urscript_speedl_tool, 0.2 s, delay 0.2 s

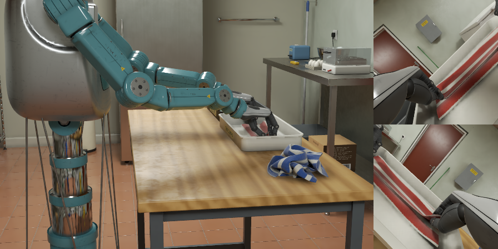R 259 407 1688, 35 93 13, 91 -37 20, 0, tips 13 45 122, 17 54 125, 4 54 124. L 239 408 1965, 37 93 -3, -93 37 1, 0, tips 9 -51 121, 20 -39 121, 4 -56 128. Base. Camera 437, 0 21 98, 100 1 0

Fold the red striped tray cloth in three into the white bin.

speedl(in_tool([0.002, -0.001, 0.000, 0.00, 0.00, 0.00]), a=5) # right
rq_move(254) # right
set_thumb([0.000, 0.000, 0.000]) # right
set_index([0.000, 0.000, 0.000]) # right
set_middle([0.000, 0.000, 0.000]) # right
speedl(in_tool([0.000, 0.002, 0.000, 0.00, 0.00, 0.00]), a=5) # left
rq_move(255) # left
set_thumb([0.000, 0.000, 0.000]) # left
set_index([0.000, 0.000, 0.000]) # left
set_middle([0.000, 0.000, 0.000]) # left
set_base([0.000, 0.000, 0.00])
